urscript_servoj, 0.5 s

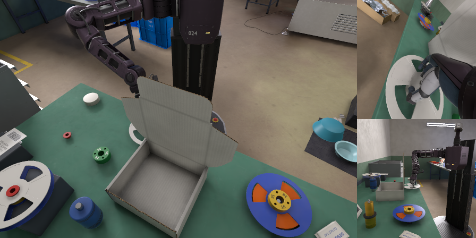R joints 91 64 -122 120 -131 31 -142, 433 -174 33, 0 0 -100, 77 64 0, 33, tips 13 8 92, 13 71 93, 5 37 63, -9 34 55, -19 34 49. Torso joints 617. Base. Camera 937 -85 617, -67 -1 -74, 0 100 -1
servoj([1.5877, 1.1177, -2.1276, 2.1000, -2.2949, 0.5324, -2.4721])
rq_move(150)
set_thumb([0.013, 0.008, 0.092])
set_index([0.013, 0.071, 0.093])
set_middle([0.005, 0.037, 0.063])
set_ring([-0.009, 0.034, 0.055])
set_little([-0.019, 0.034, 0.049])
set_torso([0.617])
set_base([0.000, 0.000, 0.0000])

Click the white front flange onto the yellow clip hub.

servoj([1.5454, 1.1089, -2.1133, 2.0814, -2.3389, 0.5229, -2.4406])
set_ring([-0.009, 0.034, 0.056])
set_little([-0.018, 0.034, 0.048])
